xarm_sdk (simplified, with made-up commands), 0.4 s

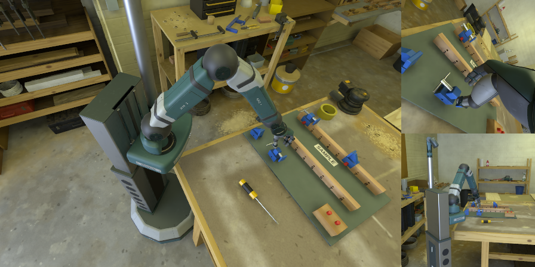R 576 245 120, 15 -17 -97, 74 67 0, 42, tips 15 18 124, 21 75 125, 4 75 125. Base. Camera 346 -388 915, -16 56 -81, 94 34 5
arm.set_servo_cartesian([576.0, 244.9, 119.8, -179.9, 13.1, 132.0])
arm.set_gripper_position(373)
arm.move_thumb(15.1, 18.2, 124.4)
arm.move_index(21.1, 75.4, 125.3)
arm.move_middle(4.3, 75.1, 125.2)
base.move(0.0, 0.0, 0.0)

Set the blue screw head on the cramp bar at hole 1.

arm.set_servo_cartesian([579.8, 241.6, 113.9, -179.9, 13.3, 132.0])
arm.set_gripper_position(378)
arm.move_thumb(15.3, 17.9, 124.5)
arm.move_index(21.0, 75.3, 125.3)
arm.move_middle(4.3, 74.8, 125.3)
